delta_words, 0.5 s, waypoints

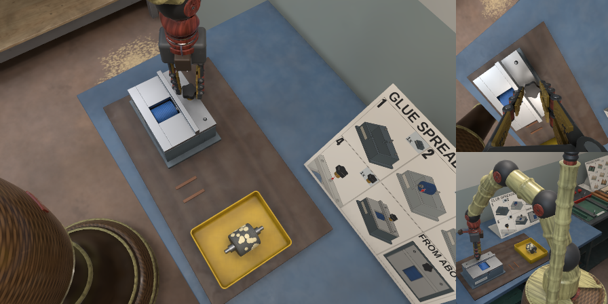R -69 698 455, 0 100 0, 100 0 2, 37. Camera 832, 3 92 38, 100 -4 0

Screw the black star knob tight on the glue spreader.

R down 1 cw 33 open 12
